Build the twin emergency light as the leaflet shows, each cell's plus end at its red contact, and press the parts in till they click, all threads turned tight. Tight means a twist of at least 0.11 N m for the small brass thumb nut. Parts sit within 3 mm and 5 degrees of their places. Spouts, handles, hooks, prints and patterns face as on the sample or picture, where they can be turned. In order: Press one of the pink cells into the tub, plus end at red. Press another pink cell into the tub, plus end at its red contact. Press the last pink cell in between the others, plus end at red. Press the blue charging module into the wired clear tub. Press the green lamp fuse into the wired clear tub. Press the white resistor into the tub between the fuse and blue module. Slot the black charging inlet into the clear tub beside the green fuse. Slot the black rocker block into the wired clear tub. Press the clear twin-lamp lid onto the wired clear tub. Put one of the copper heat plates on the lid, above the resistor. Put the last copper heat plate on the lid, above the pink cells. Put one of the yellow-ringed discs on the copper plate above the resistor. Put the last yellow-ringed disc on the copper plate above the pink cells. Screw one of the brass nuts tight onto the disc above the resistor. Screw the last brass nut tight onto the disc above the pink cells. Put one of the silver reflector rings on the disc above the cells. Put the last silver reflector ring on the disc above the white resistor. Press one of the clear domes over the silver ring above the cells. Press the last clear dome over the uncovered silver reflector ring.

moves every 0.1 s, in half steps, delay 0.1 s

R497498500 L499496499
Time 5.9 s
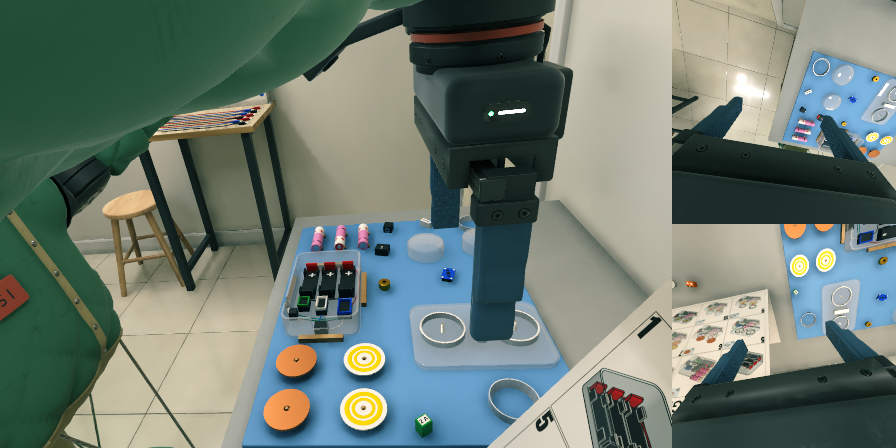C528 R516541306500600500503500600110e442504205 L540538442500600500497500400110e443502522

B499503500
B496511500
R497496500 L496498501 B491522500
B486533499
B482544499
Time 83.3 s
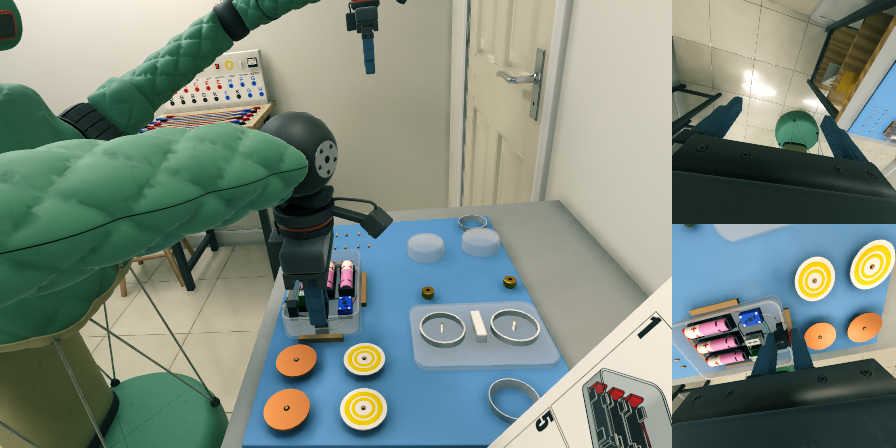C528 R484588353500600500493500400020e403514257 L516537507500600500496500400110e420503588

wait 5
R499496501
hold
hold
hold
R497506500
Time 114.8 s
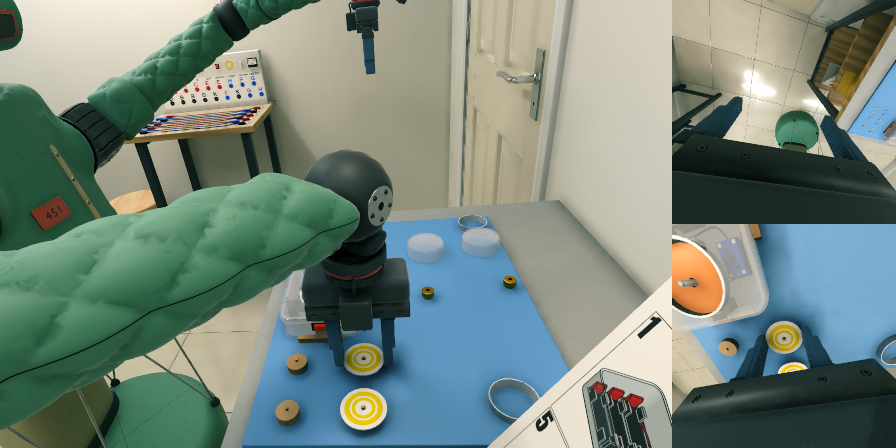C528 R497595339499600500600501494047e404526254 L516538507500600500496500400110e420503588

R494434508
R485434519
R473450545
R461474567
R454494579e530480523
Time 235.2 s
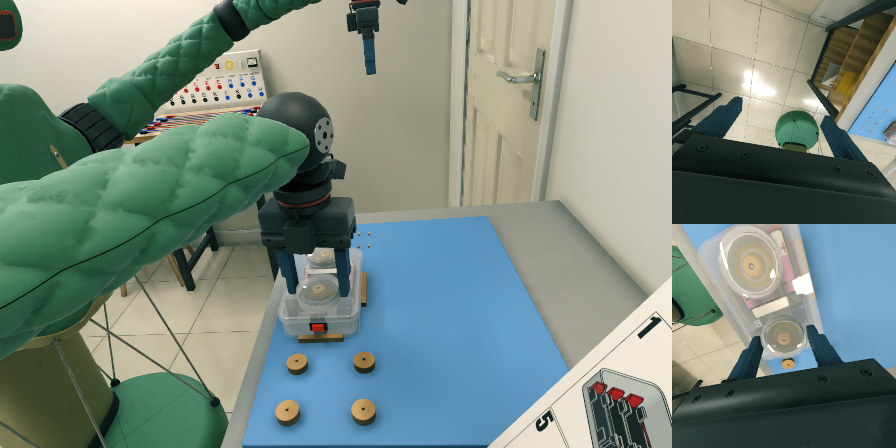C528 R485585361500600500598500478070e411527258 L516538507500600500496500400110e420503588

R497492500
R496480498
R496464498e503484506
R490438501e500474506
R480412502500500500511e494466506
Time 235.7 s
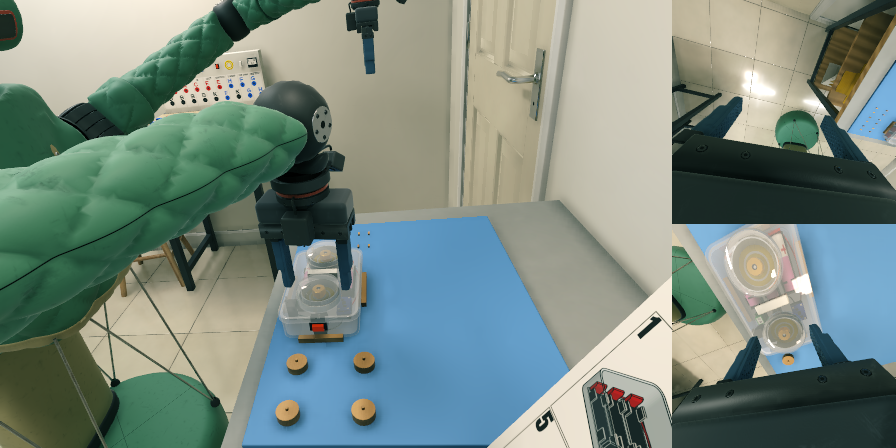C528 R484579361500600500598500478069e410524258 L516538507500600500496500400110e420503588

R457400505e486468500
R442402506e479470495
R443424504e483478497
R460450502e490486498
R480476502
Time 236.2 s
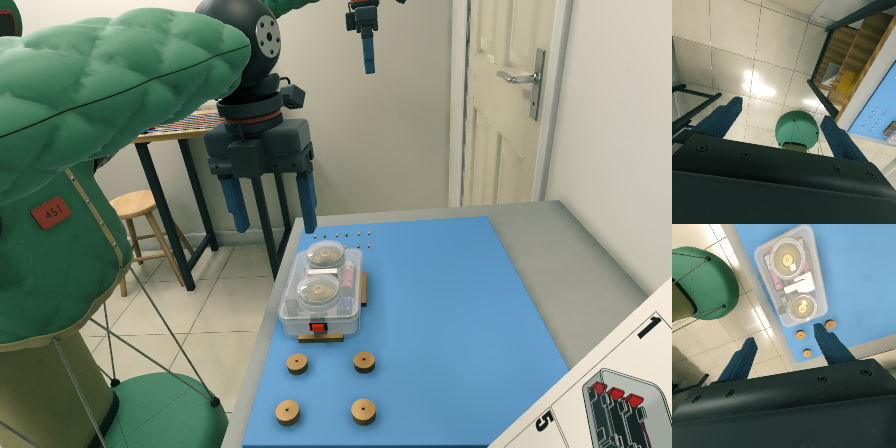C528 R473558362500600500598500478080e404516257 L516537507500600500496500400110e420503588

hold
hold
hold
hold
hold
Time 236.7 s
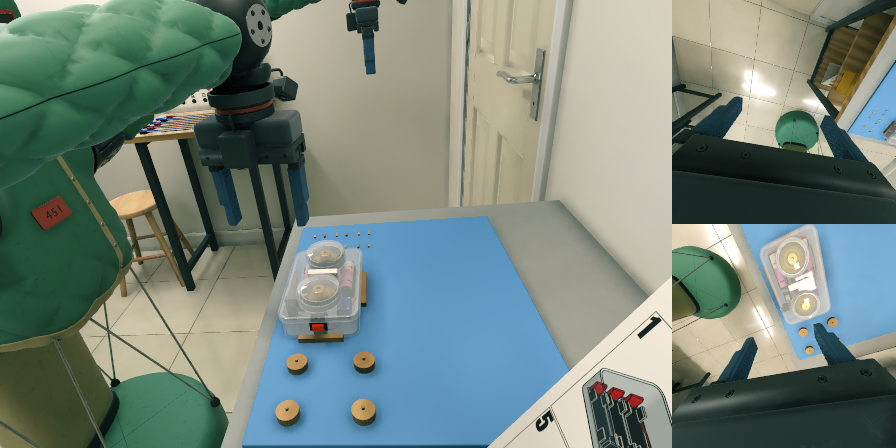C528 R472557362500600500598500478080e404516257 L516538507500600500496500400110e420503588

R496498498
R496498498
hold
hold
hold
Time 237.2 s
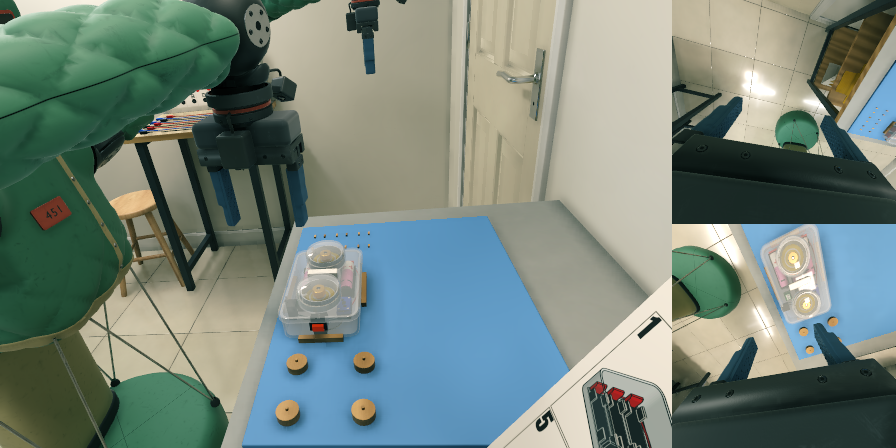C528 R472557362500600500598500478080e404516257 L516538507500600500496500400110e420503588

hold
hold
hold
hold
hold
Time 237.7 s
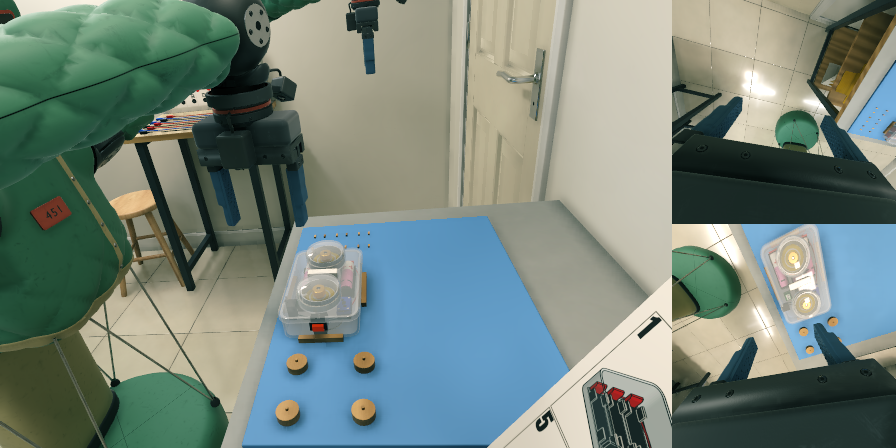C528 R472557362500600500598500478080e404516257 L516538507500600500496500400110e420503588

done
